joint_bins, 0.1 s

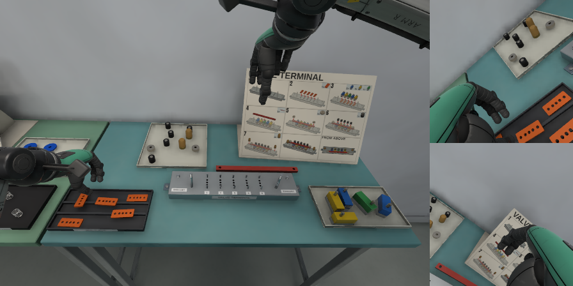R joints 120 14 -82 85 -104 93 -110, 521 52 328, 0 0 -100, 100 0 0, 68, tips 15 5 124, 24 89 126, 6 89 125, -10 41 66, -21 39 60. L joints -3 49 33 116 59 -84 -2, 432 448 94, 0 -1 -100, -100 6 0, 24, tips 15 -27 124, 23 -66 125, 6 -66 125, -10 -40 66, -21 -39 60. Torso joints 244. Base. Camera 121 160 535, 73 -3 -68, -1 -100 4

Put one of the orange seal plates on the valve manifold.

128 128 128 128 128 128 128 182 128 128 128 128 128 128 128 128 128 128 128 128 128 128 128 128 128 128 127 128 129 127 64 128 128 128 128 128 128 128 128 128 128 128 128 128 128 128 128 128 128 128
